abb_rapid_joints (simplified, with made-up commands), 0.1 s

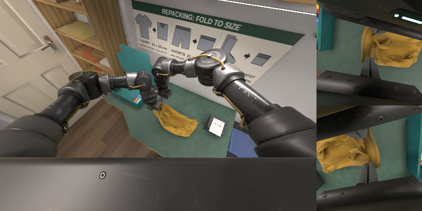R joints 84 -6 -116 58 -68 9 10, 564 -30 137, -3 -4 -100, 55 83 -5, 2. L joints 70 10 -92 91 -74 -26 134, 493 17 137, 15 -16 -98, -55 -83 5, 2. Torso joints 883. Base. Head 0 57. Camera 120 0 765, 54 0 -84, 0 -100 0
T_ROB_R: MoveAbsJ [83.9,-6.3,-116.3,57.8,-67.8,8.7,10.4], v10, fine, tool0;
T_ROB_R: g_MoveTo 2.3;
T_ROB_L: MoveAbsJ [70.5,9.8,-91.9,91.4,-73.6,-26.0,133.6], v10, fine, tool0;
T_ROB_L: g_MoveTo 1.9;
Set_torso [883.2];
Set_base [0.0,0.0,0.0];
Set_head [0.0,57.4];

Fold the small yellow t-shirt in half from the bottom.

T_ROB_R: MoveAbsJ [84.5,-3.9,-115.3,62.2,-67.6,7.3,11.4], v200, fine, tool0;
T_ROB_R: g_MoveTo 5.1;
T_ROB_L: MoveAbsJ [71.6,8.2,-93.2,91.8,-74.1,-25.5,135.8], v80, fine, tool0;
T_ROB_L: g_MoveTo 0.0;
